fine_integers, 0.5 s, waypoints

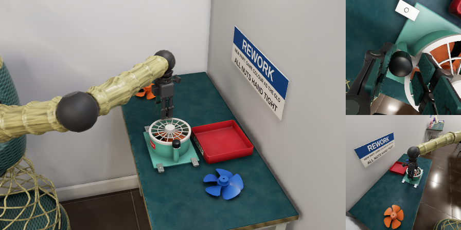R 755 -272 115, 0 0 -100, 6 -100 0, 39. Camera 320 -1510 1025, 29 76 -58, 93 -36 0
75531,-27233,11510,-31384,-1002,77,3853

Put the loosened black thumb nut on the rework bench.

75620,-26996,11427,-31116,4410,107,3848
